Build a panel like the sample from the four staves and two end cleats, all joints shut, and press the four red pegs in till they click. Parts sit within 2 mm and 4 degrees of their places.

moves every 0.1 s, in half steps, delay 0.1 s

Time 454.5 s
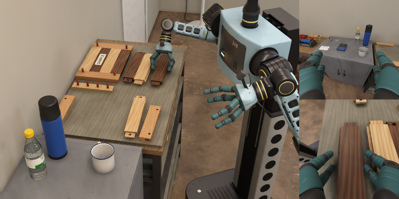C537 R518799705485576437403500523068t519458631i519542631m481542631r481458631e599764719 L552708507408538493494504600112t519566631i519434631m481434631r481566631e639755514

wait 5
R500498498
hold
hold
R500500500
hold
hold
R502498500502500508500
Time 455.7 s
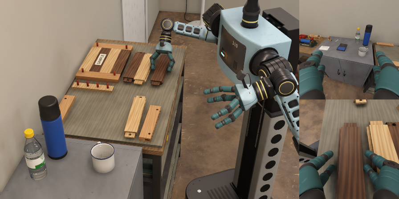C537 R518799704485576437403500522068t519458631i519542631m481542631r481458631e599764719 L552708507408538493494504600112t519566631i519434631m481434631r481566631e639755514

R504494500504500516500
R508490500507500528500
R512486498509500536500
R514486498509500540500
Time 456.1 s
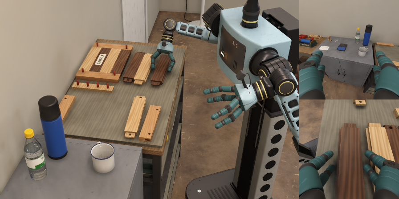C537 R518798704478576439403490522068t519458631i519542631m481542631r481458631e602764717 L552708507408538493494504600112t519566631i519434631m481434631r481566631e639755514

R510486498509500540500
R496490502507500534500
R480492502505500524500
R466496507502500514500
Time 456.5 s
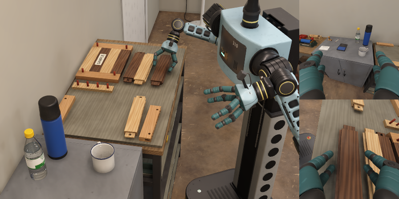C537 R519796704462573443408468521068t519458631i519542631m481542631r481458631e610765709 L553708507408538493493504600112t519566631i519434631m481434631r481566631e639755514

R458498507
R456500509
R460500507
R474500505
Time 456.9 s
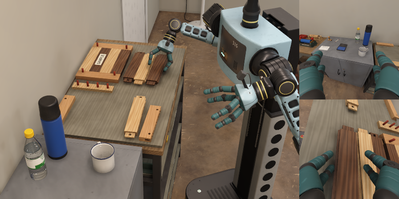C537 R511796705459571443409465521068t519458631i519542631m481542631r481457631e605767711 L552708507408538493494504600112t519566631i519434631m481434631r481566631e639755514

hold
R496500502r500502500
Rr500503500
hold
Rr500504500
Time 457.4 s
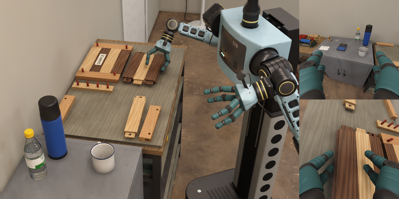C537 R510796706459571443409465521068t519458631i519542631m481542631r481456631e604767712 L552708507408538493494504600112t519566631i519434631m481434631r481566631e639755514

hold
R504492500
R512480498r500504500
R514462498
R512444498r500501500
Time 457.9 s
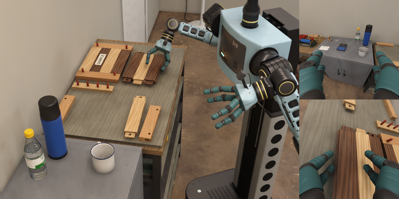C537 R510794706459571443409464521068t519458631i519542631m481542631r481458631e604767712 L552708507408538493494504600112t519566631i519434631m481434631r481566631e639755514

R508438498r500499500
R504444498r500498500
R502460500
hold
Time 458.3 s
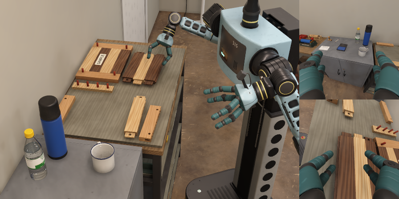C537 R512785705459572444409464521068t519458631i519542631m481542631r481459631e605766713 L552708507408538493494504600112t519566631i519434631m481434631r481566631e639755514

hold
hold
hold
hold
B502503500
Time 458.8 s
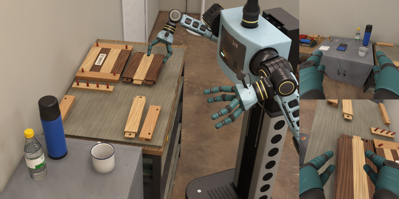C537 R512783705459571443409464521068t519458631i519542631m481542631r481458631e604765714 L552708507408538493494504600112t519566631i519434631m481434631r481566631e639755514

B506511500
B512522500
B519533500
R500496488 B525542500
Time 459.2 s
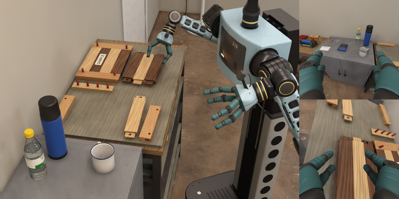C537 R512783702459571443409464521068t519458631i519542631m481542631r481458631e603765709 L552707504408537492493504600112t519566631i519434631m481434631r481566631e638755509

R498498490 B528549500
B530553500
B531554500
B531553500
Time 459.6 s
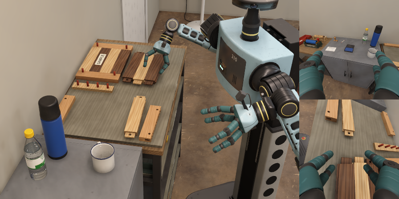C537 R507783677459571443409464521068t519458631i519542631m481542631r481458631e599765686 L547708478408538493493503600112t519566631i519434631m481434631r481566631e633755486

B528550500
B525544500
B520535500
B515525500
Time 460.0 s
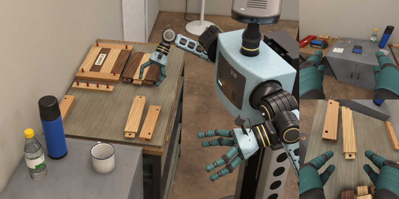C537 R502783652459572444409464521068t519458631i519542631m481542631r481458631e595765661 L542709453408538493494503600112t519566631i519434631m481434631r481566631e629755462

B508514500
hold
hold
hold
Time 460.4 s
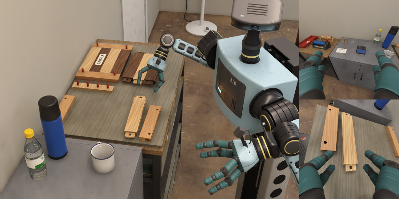C537 R501783644459572444409464521068t519458631i519542631m481542631r481458631e593765653 L541708445408538493494503600112t519566631i519434631m481434631r481566631e627755453

hold
hold
hold
hold
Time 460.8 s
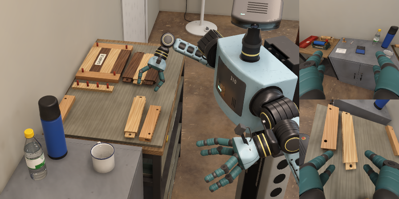C537 R501783645459571443409464521068t519458631i519542631m481542631r481458631e593765653 L541708446408538493494504600112t519566631i519434631m481434631r481566631e627755454

hold
R492502482496498494500t500501500i500499500m500499500r500501500
R479506459494496486500t500505500i500493500m500493500r500507500
R464510427487492476500t500501500i500499500m500499500r500501500
